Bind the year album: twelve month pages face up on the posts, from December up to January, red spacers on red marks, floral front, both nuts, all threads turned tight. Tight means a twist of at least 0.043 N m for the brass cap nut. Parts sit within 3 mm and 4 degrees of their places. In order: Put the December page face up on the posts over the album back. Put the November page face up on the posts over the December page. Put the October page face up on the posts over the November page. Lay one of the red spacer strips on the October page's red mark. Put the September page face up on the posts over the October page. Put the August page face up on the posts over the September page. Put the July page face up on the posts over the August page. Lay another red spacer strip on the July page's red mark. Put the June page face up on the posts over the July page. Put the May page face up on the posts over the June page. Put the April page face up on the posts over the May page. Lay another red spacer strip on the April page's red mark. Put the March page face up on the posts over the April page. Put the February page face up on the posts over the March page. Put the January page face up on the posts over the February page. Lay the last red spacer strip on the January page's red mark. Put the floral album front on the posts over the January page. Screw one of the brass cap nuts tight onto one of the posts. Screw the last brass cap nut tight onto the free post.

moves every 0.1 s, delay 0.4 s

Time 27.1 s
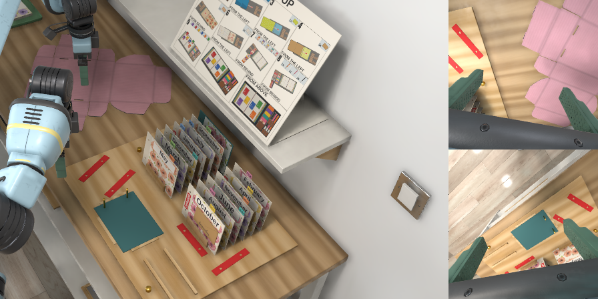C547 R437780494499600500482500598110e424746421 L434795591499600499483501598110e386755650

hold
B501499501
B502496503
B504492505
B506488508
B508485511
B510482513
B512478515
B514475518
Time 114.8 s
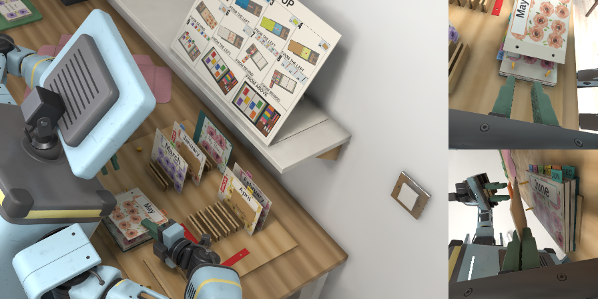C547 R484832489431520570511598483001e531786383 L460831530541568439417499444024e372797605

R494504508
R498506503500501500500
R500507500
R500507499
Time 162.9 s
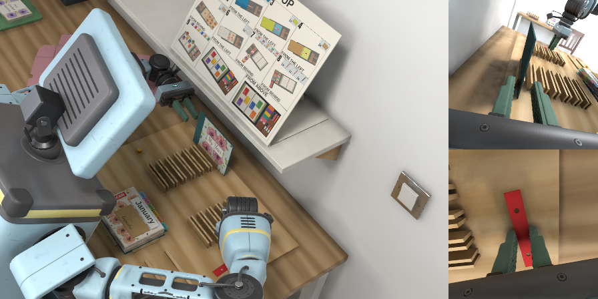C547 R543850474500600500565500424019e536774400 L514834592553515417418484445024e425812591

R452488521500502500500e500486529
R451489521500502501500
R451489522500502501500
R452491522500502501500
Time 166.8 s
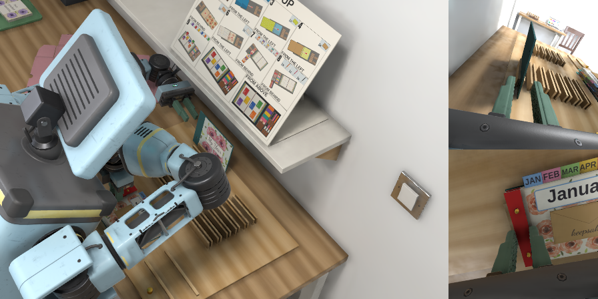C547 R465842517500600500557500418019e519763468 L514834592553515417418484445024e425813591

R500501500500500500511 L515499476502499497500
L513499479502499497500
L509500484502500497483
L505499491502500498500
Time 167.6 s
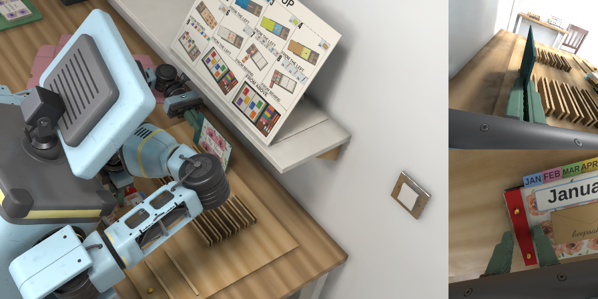C547 R465843517500600500557500418030e519763468 L522833579554516417418491444003e423817591

R504482498504498501494
R511481493511494503500
R518484489519490506500 L501500500
R522485486524488508500
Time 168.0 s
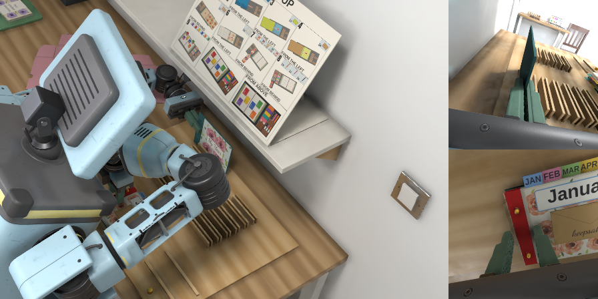C547 R465841517500600501557501418030e519762467 L522833579554516418418491444002e422817591

R522486485525487508500 L501498499
R522485485526487508500 L500489500
R522485485525487508500e519527417 L501477502
R522486483525487508500e508528416 L504465504498500502500
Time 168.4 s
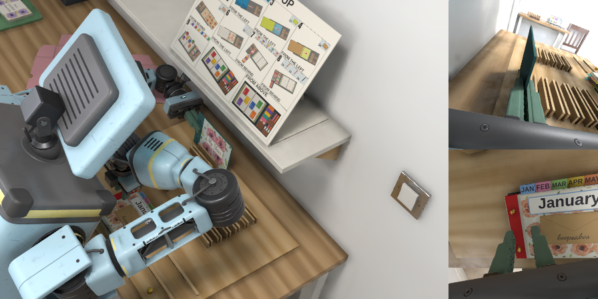C547 R471834512491596525566525429024e531762448 L522833579554516418418491444002e423817591

R520487482524487508500e499528419 L504460503496500504500
R518489483522489507500e492525430 L495468494495500506500
R515491485519490505500 L484477485495500507500
R513492486517491505500 L478485480494500507500
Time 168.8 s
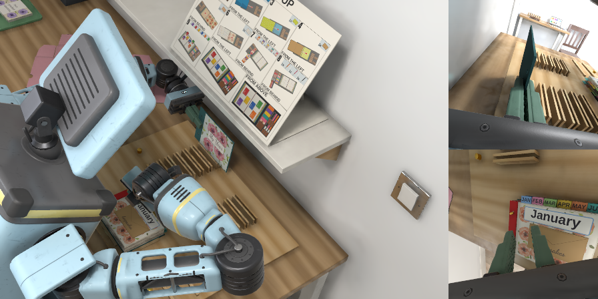C547 R480827505473578556573555458024e538773412 L523824579554516417418489444002e423812592

R513492487517491505500e485530459 L478490476494500506500
R513493486516492505500e483535466 L479497472495500507500
R513493485516492505500e482532471 L479500470495500507500
R513493484517491505500e483525477 L478501470494501506500
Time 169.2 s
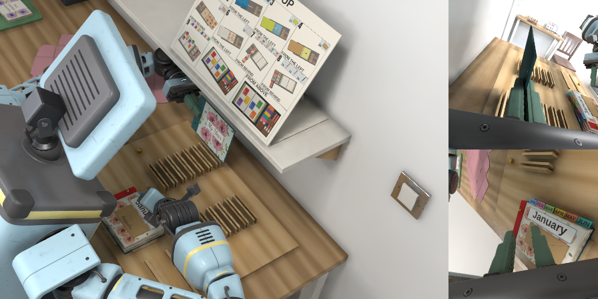C547 R486823498457556571571569488024e533783387 L517813574553516416420477445002e415811597

R512493484518490505500e485521480 L477501468494501507500
R512492484518491505500e488515486 L476501466494500508500
R511492485516492505500 L473501461494500508500
R509493488513494504500 L470502456493501509500
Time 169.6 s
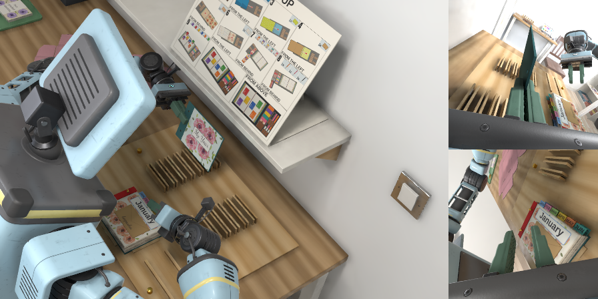C547 R492820492445535576566574514024e525796374 L508813562551515415423465447002e403812600

R505496493508496502500 L468501454492501510500
L467501453492501510500
L467501453492500510500
L469500456492500510500
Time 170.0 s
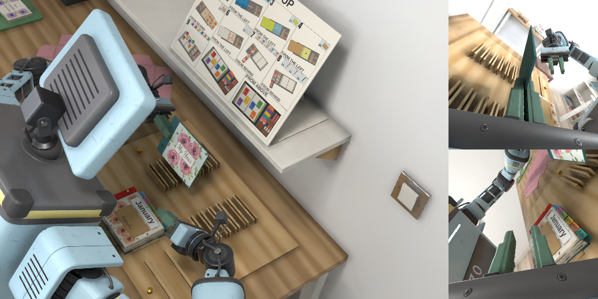C547 R497816485435513575558572538024e521801369 L496813545549514414428450451002e392813602

L475500464494501508500
L482500474496501506500
L490500486
L497500496499500501500
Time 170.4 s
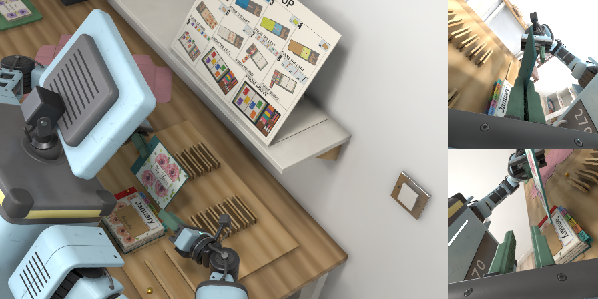C547 R497816485434511574558571541024e521802369 L481814526547511412438434458002e383812602

hold
hold
hold
R496500506
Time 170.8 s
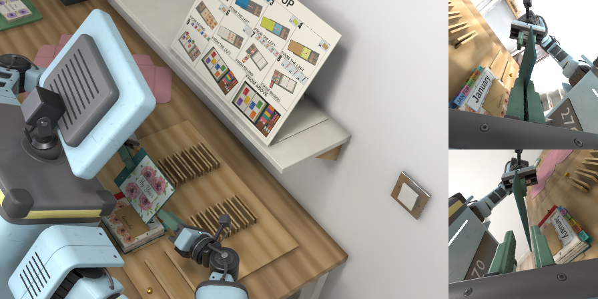C547 R497816485434511574558571540024e521802369 L476814519546511412441429461002e382812602

R491500514
R486500520
R484500522499501500500
R486500519
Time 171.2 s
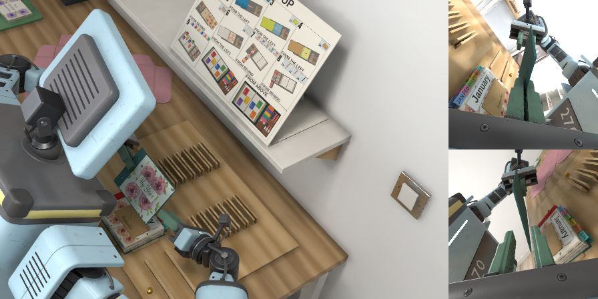C547 R497816486434511574558571540024e521802370 L476814519546511412442429461002e382812602

R489499514500500499476
R494500508
R498500503500500500500
hold
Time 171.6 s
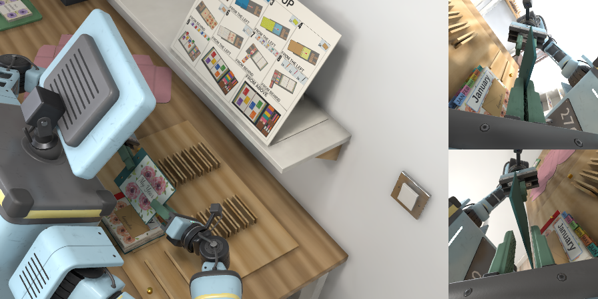C547 R491816495435512575558571540024e525806377 L476814519546511412442429461002e382812602

L500500500500500500522
hold
hold
hold
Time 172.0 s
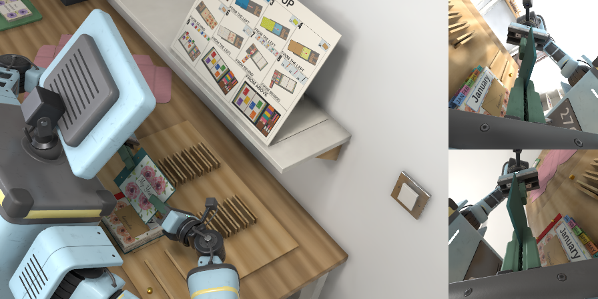C547 R489816497434512575558571540002e526807379 L476814519545511411441429462002e382812602

R501500499 L499500501
R504502493498500502500 L494500509501500500500
R507505487495501505500 L489500518502500499500
R503511487489501510500 L486504518509502497500e482486502
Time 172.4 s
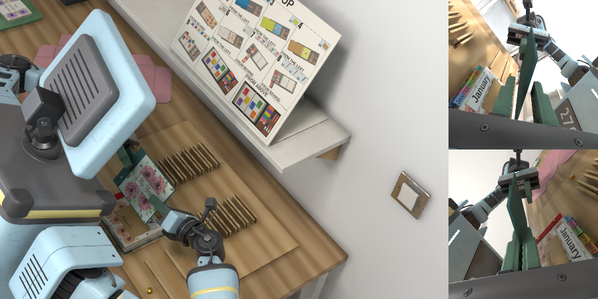C547 R489816497434512574558571540002e526807379 L476814519545511411441429462024e382812602

R496517491484501516500 L485511514517505495500e487481504
R492521494480502519500 L485516509523506493500
R491522494478502520500 L486519505527507491500
R491521494478502520500 L486520503529507491500
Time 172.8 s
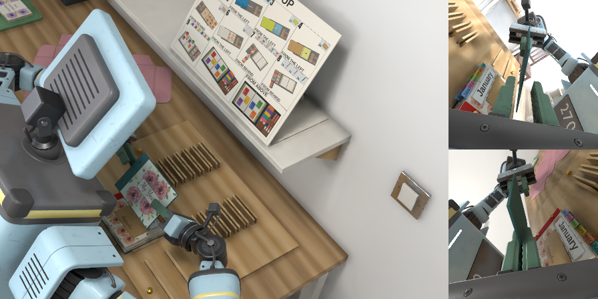C547 R491818492434513574553578533002e524805375 L472815525545515412440432458024e376809603

R492521494480502519500 L487521504529507491500
R493517495484502515500 L488520504528507491500
R495512497488501511500 L489518504527507491500
L491514504522506493500
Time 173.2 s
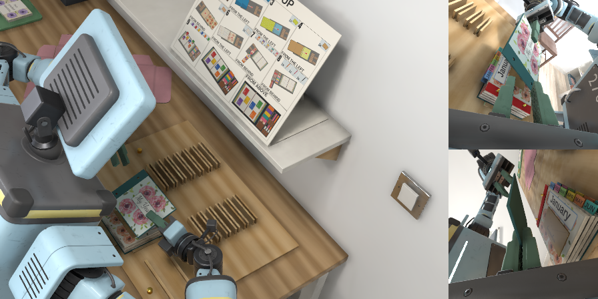C547 R487827490432515572526596505002e524806375 L466822528540542419427460444024e373802604

R499502500498500502500 L493510503516504495500
R500500500 L497506502508502498500
hold
L500500500500500500500
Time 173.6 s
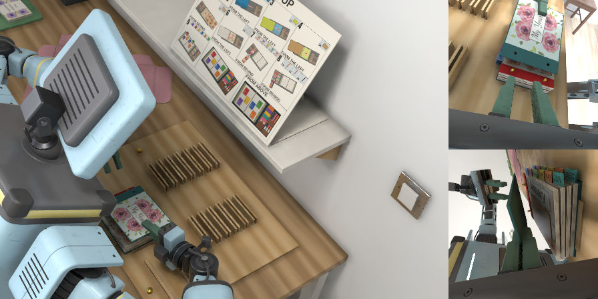C547 R485833488431515570509599487002e524807375 L461830529541564435418493443024e372798605

hold
R499500500 L500500501501500500508
R496501504 L504503510506504502500
R491502508e504502508 L508506521512508505500
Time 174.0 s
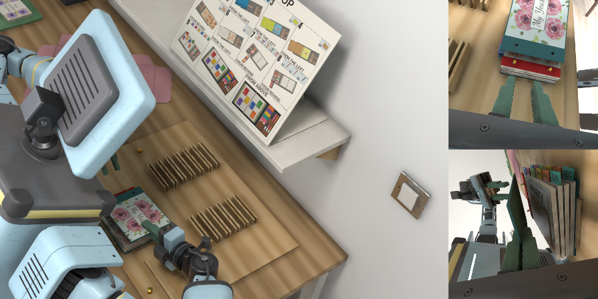C547 R485833488431515570508599487002e524807375 L460832530541568439417499444024e372798605

R489503510e506501510 L511509532518512507500
R490503510500501500500e504504509 L514511541523515509500
R494504506 L515512545526516510500
R498504502 L516511546527516510500e541487501
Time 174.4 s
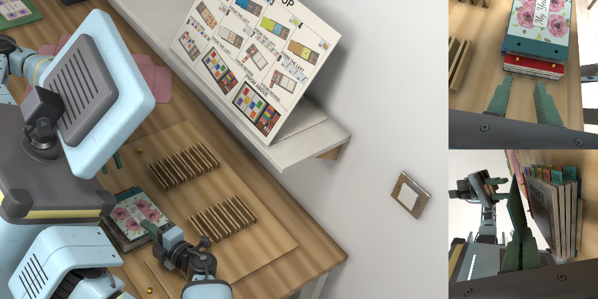C547 R483833490431515570508599487002e525807377 L462833534536574443414502449032e376797605

R500505500 L516511547527516510500
R500505499 L516509546526516510500
L513507537521513508500
L509505527515509506500
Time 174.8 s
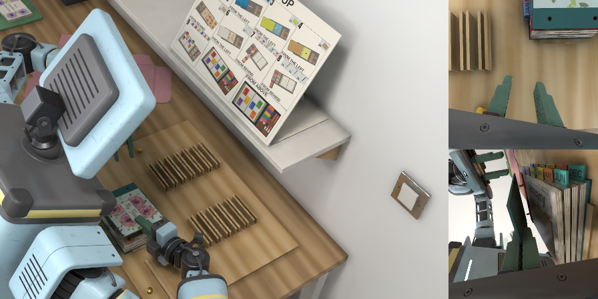C547 R480835493431515571508599487002e526809380 L469838552515594468404505472032e393794606

R500500500 L504503515509505503500
L501501505
hold
hold
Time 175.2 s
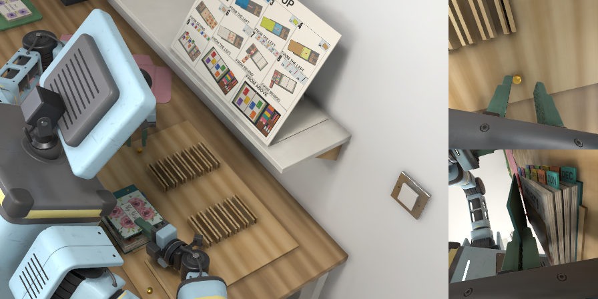C547 R480836493431515571508599487002e525809380 L475841568501600497400500492032e405791604

R500500500500500500522 L502505496
L503510493
L502513495
L501514498
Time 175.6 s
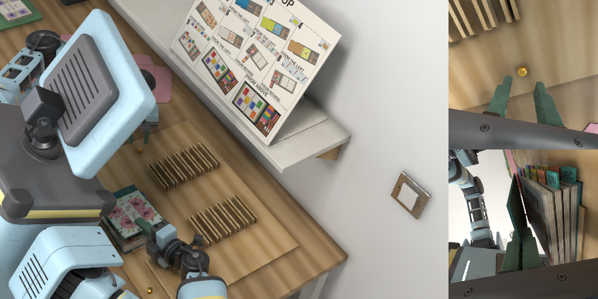C547 R480836493431515571508599486002e525809380 L475841569500600500400500493032e406790604

L500514500
L500511500
L500506500
hold
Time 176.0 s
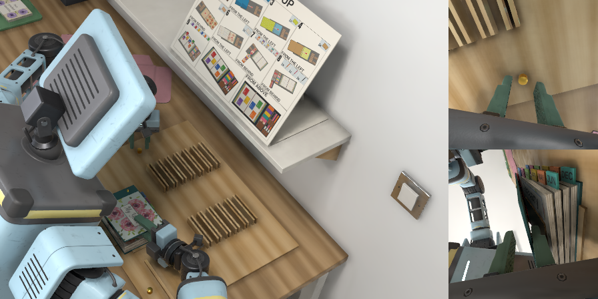C547 R480836493431515571508599486024e525809380 L476846568500600500400500493032e407793603

hold
R506499492 L500500500500500500468
R512498484
R516498478
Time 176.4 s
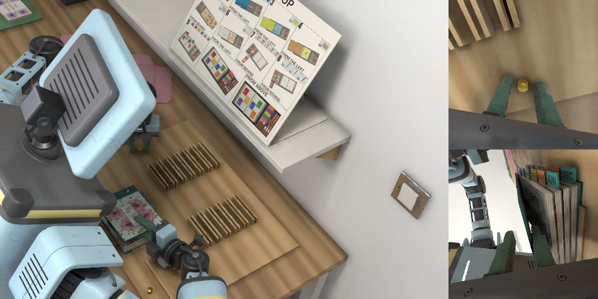C547 R480836493431515571508599486024e525809380 L476849568500600500400500493032e407794603

R519496477
R525491476
R531486475
R535482474
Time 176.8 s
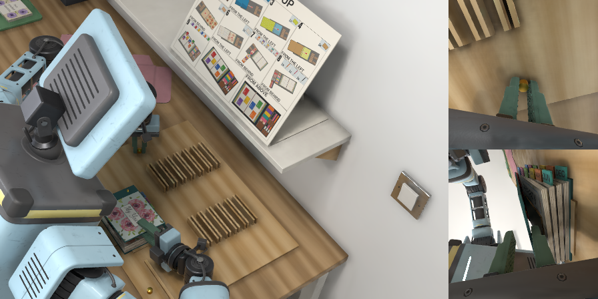C547 R484836487431515571508599486024e523807374 L476849568500600500400500493013e407794603

R535481475 L500498500
R529484479 L500489500
R520489485501500500500 L500479497
R510494493 L499475483500502500500e508487499
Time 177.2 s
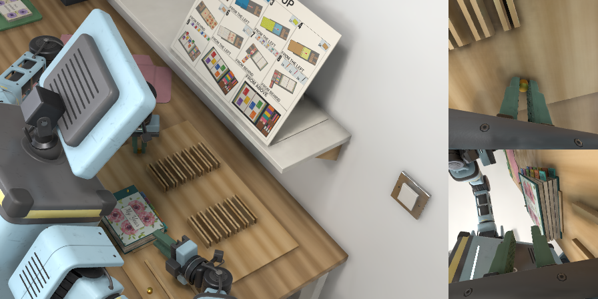C547 R497830476431516571508599486024e518799365 L476849568500600500400500493013e407794603

L498477467500504500500e515487497
R500500500500499500500 L498481457500505500500e520491495
L498486452500505500500e527494491
L497488449499506500500e531495488
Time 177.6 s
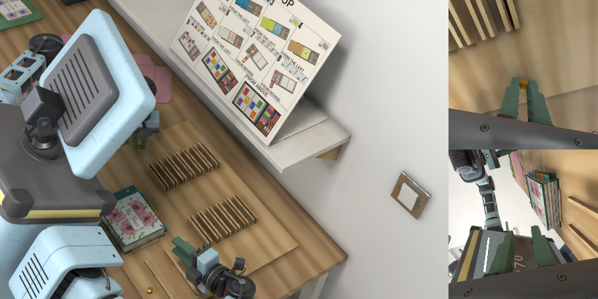C547 R506825469432515571508599487024e516795361 L476842565500600500400500494013e409791603

L497488449499506500500e532494486
L497488450499506500500
L497489453500505500500
L497493462500504500500
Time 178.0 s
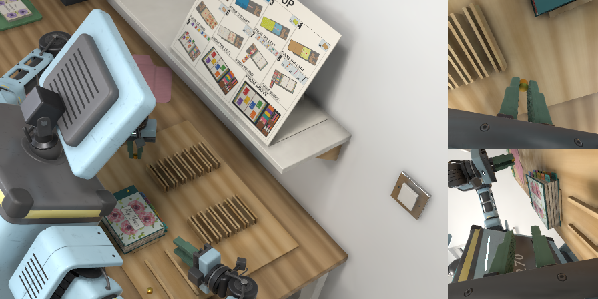C547 R506825469431515571508599487024e516796362 L474835545500600500400500502013e419788599

L498494473499503500500
L499497486
L500499496
L500500500500500500500
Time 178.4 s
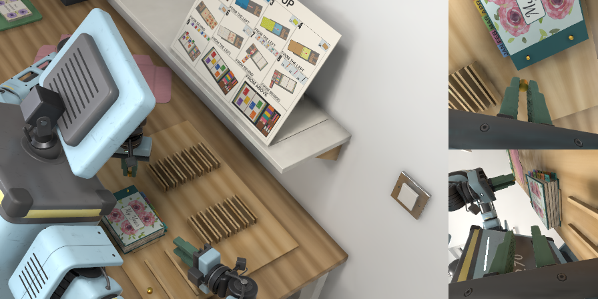C547 R506825469431515571508599487024e516795362 L472831525500600501401500510013e433785592

hold
L501500500
R501500501 L502500501 B499500500
R503500502 L503500502 B497500500
R505500503 L504500503 B494500500
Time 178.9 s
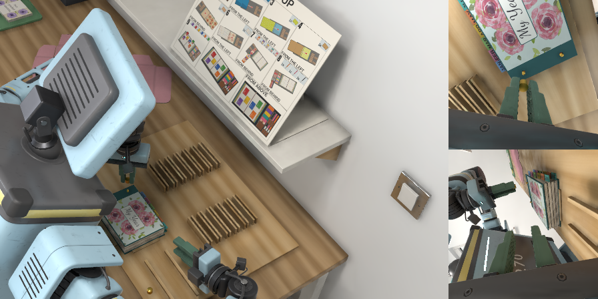C547 R506825469431515571508599487024e516795362 L471830522500600500401500511013e435785590

R506500504 L506500504 B492500500
R507499505 L507500505 B490501500
R509499506 L509500507 B489501500
R510500507 L510500508 B488500500
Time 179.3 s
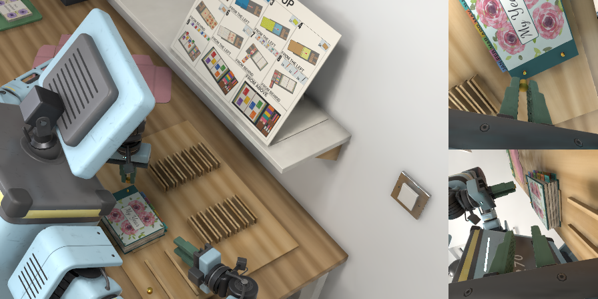C547 R506825469431515571508599487024e516796362 L472830522500600500401500511013e434785589

R511500507 L511500508 B486500500
R512500508 L512500507 B485500500
R512500508 L512499508 B484500500
R512500509 L513500509 B484501500
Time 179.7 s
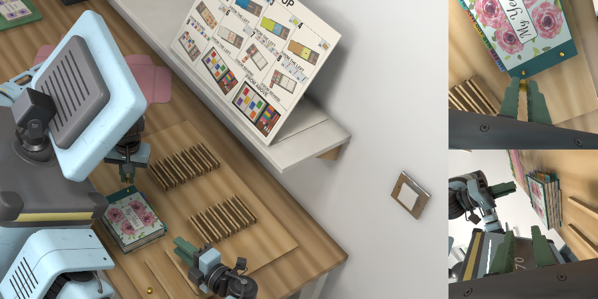C547 R506825469431515571509599487024e514798362 L471830522500600500401500511013e430785587

R513500508e507502510 L513500509 B484501500
R512500509500501500500e507500509 L512500508e501497499 B485500500
R511500508 L512499507 B486500501
R511500507 L511500507 B487500501
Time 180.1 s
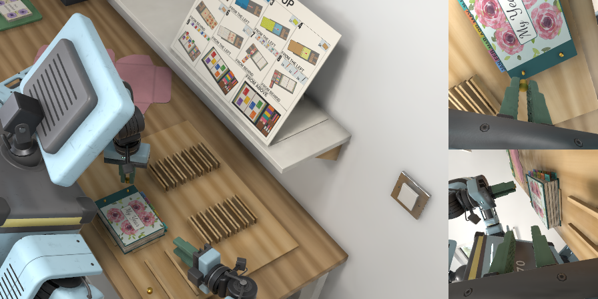C547 R506825469431515571509599487024e511800363 L471830522500600500401500511013e425785583

R510500506 L509501507 B488500500
R508500506 L508500506 B489501500
R507500505 L507500504 B491501500
R506500504 L506500504 B493500500
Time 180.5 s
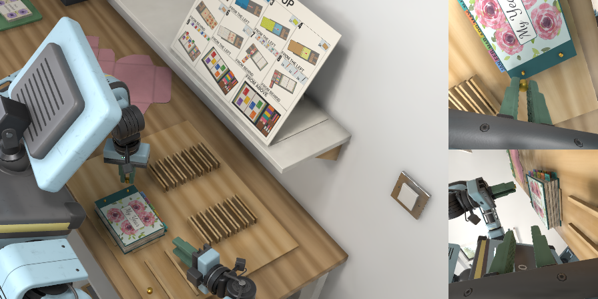C547 R505825469431515571508599487024e508800363 L471830521500600500401500511013e420785579

R504500503 L505501503 B495500500
hold
hold
L500500501
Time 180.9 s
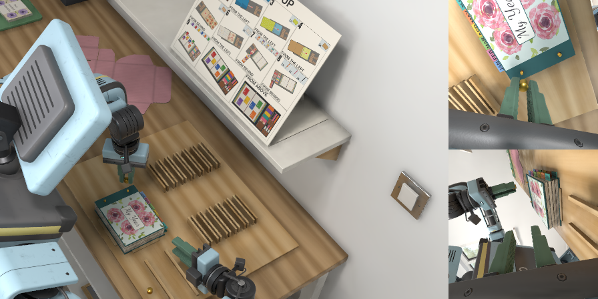C547 R505825469431515571509599487024e506801364 L471830521500600500401500511013e417785577

hold
hold
hold
L500505500500494500500
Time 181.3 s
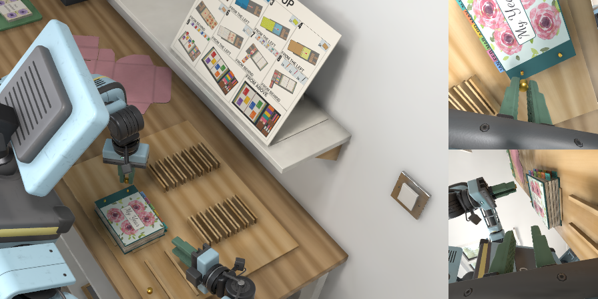C547 R505825469431515571508599487024e506801364 L471830522500600500401500511013e417785576

L500510500500488500500
L500513500500484500500
L500513500500482500500
L501512500500483500500
L501511500500486500500
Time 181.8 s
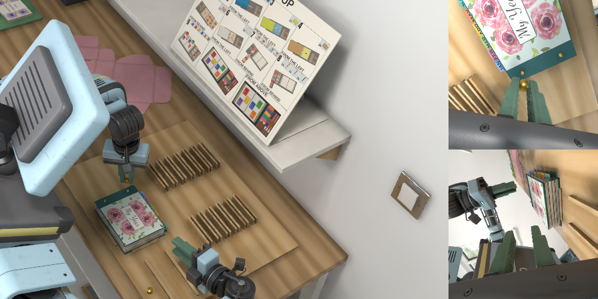C547 R505825469431515571508599487024e506801364 L471831521500600500400500505013e417786576

L500509500500492500500
L500507500500501500507
L500504500500522500500
L500502500500544500500e500497500
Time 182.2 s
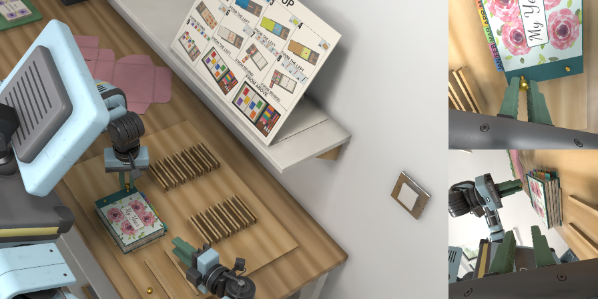C547 R505825469431515571508599487024e506801364 L471837522500600500402500481013e417789576

L500501499500554500500
L500501499500556500500
L500501500500556501500
L500501500500556501500e500499500
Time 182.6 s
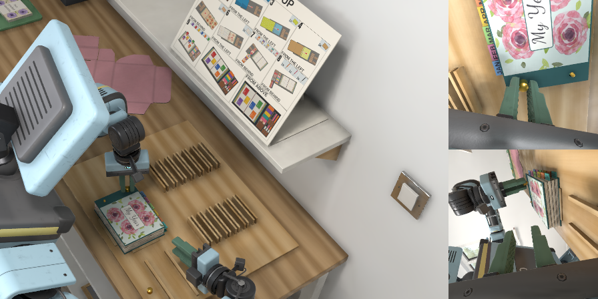C547 R505825469431515571508599487024e506801364 L471839522500600500400500498013e416790576

L500501500500556501500
L500501499500556500500
L500501499501556500500e501497500
L500501499501556500500
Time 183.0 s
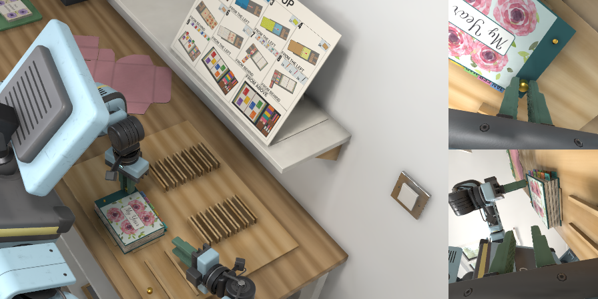C547 R505825469431515571508599487024e506801364 L471839522500600500431500573013e416789576

L500501499500556501500
L500501500500556501500
L500501499500556501500e500498500
L500501499500556501500
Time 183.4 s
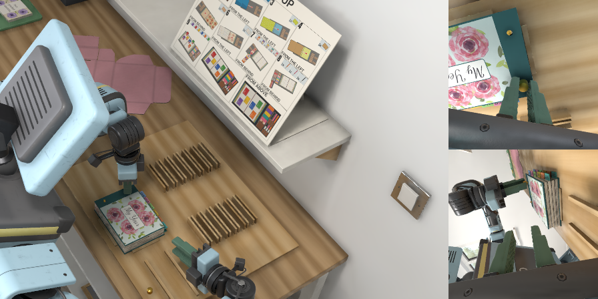C547 R505825469431515571508599487024e506802364 L471839522501600500507500600013e417789576

L500501499500556500500
L500501499500556500500
L500501499500556501500e500498500
L500501499500556501500
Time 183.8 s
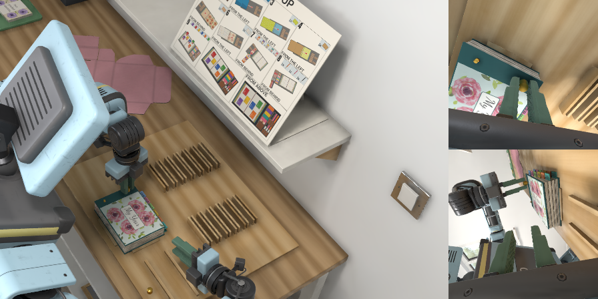C547 R505825469431515571509599487024e506801364 L471839522500600500579500562013e417788576

L500501499500556500500
L500501499500556500500
L500501499500556500500e500498500
L500501499500556501500
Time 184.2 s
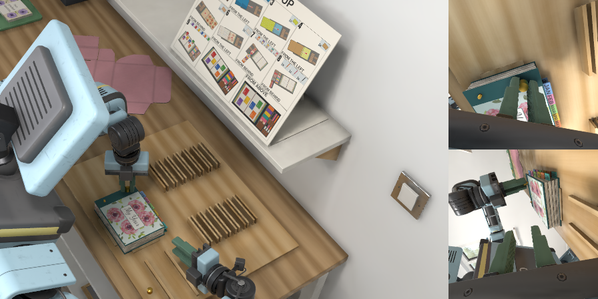C547 R505825469431515571509599487024e506801364 L471839522500600500599500483013e417788576

L500501500500556501500
L500501500500556500500
L500501500500556500500
L500501499500552500500e500498500
